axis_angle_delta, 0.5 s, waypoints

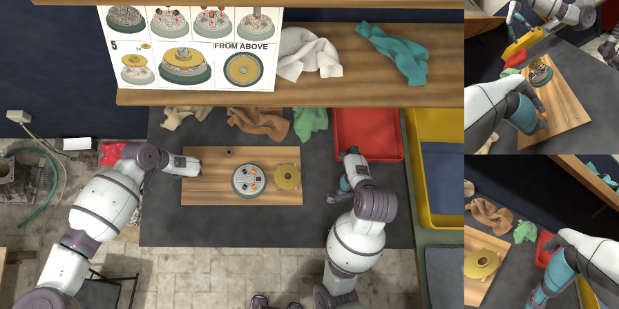R 639 11 168, 0 0 -100, 100 0 0, 119, tips 21 -14 152, 30 130 154, 6 130 155. L 566 505 70, 0 0 -100, -28 96 0, 1, tips 21 -42 153, 24 -72 155, 9 -56 79. Base. Camera 369 321 1209, 25 5 -97, 19 -98 0

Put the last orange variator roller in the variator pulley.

right position: -0.1 0.0 0.0
left position: 0.4 -3.0 2.7; rotation: 0.00 0.01 1.00 19.7; gripper: 0.0; thumb: 0.1 -0.8 -0.2; index: 0.1 0.8 -0.3; middle: 0.0 0.0 0.0
